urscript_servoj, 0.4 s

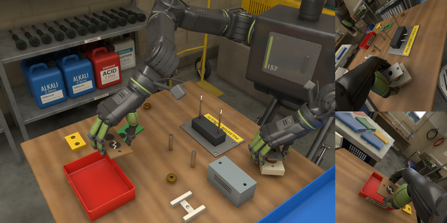R joints 110 21 -108 67 -113 65 -111, 696 -156 931, 19 -5 -98, 95 -26 19, 51, tips 15 14 124, 23 80 125, 6 80 125, -10 42 56, -22 41 51. L joints 95 55 -91 130 79 -56 25, 385 100 832, 0 1 -100, -59 81 1, 50, tips 14 -13 125, 21 -78 126, 4 -78 125, -12 -79 122, -28 -74 109. Torso joints 249. Base. Camera 1013 278 1416, -61 -52 -60, -65 76 0
servoj([1.9238, 0.3731, -1.8921, 1.1704, -1.9648, 1.1279, -1.9429]) # right
rq_move(119) # right
set_thumb([0.015, 0.014, 0.124]) # right
set_index([0.023, 0.080, 0.125]) # right
set_middle([0.006, 0.080, 0.125]) # right
set_ring([-0.010, 0.042, 0.056]) # right
set_little([-0.022, 0.041, 0.051]) # right
servoj([1.6562, 0.9633, -1.5913, 2.2626, 1.3834, -0.9850, 0.4347]) # left
rq_move(121) # left
set_thumb([0.014, -0.013, 0.125]) # left
set_index([0.021, -0.078, 0.126]) # left
set_middle([0.004, -0.078, 0.125]) # left
set_ring([-0.012, -0.079, 0.122]) # left
set_little([-0.028, -0.074, 0.109]) # left
set_torso([0.249])
set_base([0.000, 0.000, 0.0000])

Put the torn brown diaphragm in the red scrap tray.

servoj([1.7866, 0.2902, -1.9144, 0.9326, -2.0260, 0.9635, -1.9895]) # right
rq_move(158) # right
set_thumb([0.016, 0.031, 0.122]) # right
set_index([0.023, 0.070, 0.125]) # right
set_middle([0.006, 0.072, 0.124]) # right
set_ring([-0.010, 0.042, 0.057]) # right
servoj([1.6587, 0.9639, -1.5895, 2.2634, 1.3871, -0.9866, 0.4344]) # left
rq_move(161) # left
set_thumb([0.015, -0.043, 0.119]) # left
set_index([0.020, -0.062, 0.122]) # left
set_middle([0.004, -0.069, 0.123]) # left
set_ring([-0.012, -0.074, 0.121]) # left
